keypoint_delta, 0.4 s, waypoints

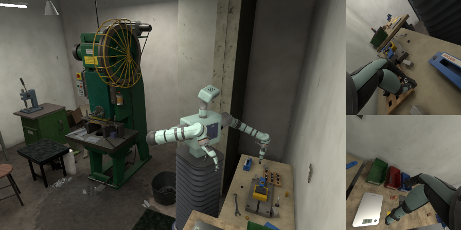R 211 709 1042, 0 100 0, 55 -1 -84, 81, tips 13 -10 103, 18 89 104, 3 90 105. L 795 1116 1709, 0 100 0, 39 0 92, 4, tips 13 -27 104, 13 -51 105, 5 -38 53. Base. Camera 2083, 0 37 93, 100 0 0

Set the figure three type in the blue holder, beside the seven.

R500500499499500502499500502 L463504536509501486491501515t501489497i502511497m500501501 B500501500
